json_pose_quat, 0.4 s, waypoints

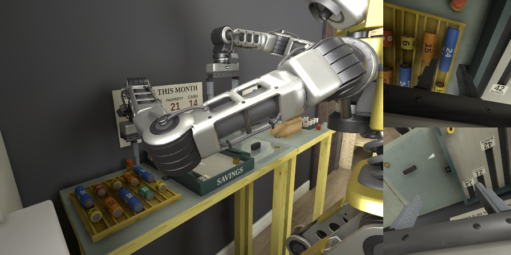R 409 33 1028, 1 0 -100, 29 96 0, 96. L 481 346 880, 8 -1 -100, -11 -99 0, 36. Base. Camera -47 671 1125, 68 -69 -25, -72 -69 -5
{"right": {"position": [0.409, 0.033, 1.028], "rotation": [0.002, 0.148, 0.989, 0.000], "gripper": 0.096}, "left": {"position": [0.481, 0.346, 0.880], "rotation": [0.004, 0.998, -0.057, 0.040], "gripper": 0.036}, "base": [0.000, 0.000, 0.000]}

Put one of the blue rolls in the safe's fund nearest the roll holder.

{"right": {"position": [0.394, 0.005, 1.008], "rotation": [0.001, 0.290, 0.957, -0.001], "gripper": 0.090}, "left": {"position": [0.486, 0.345, 0.868], "rotation": [0.003, 0.997, -0.057, 0.043]}, "base": [-0.001, 0.000, 0.000]}
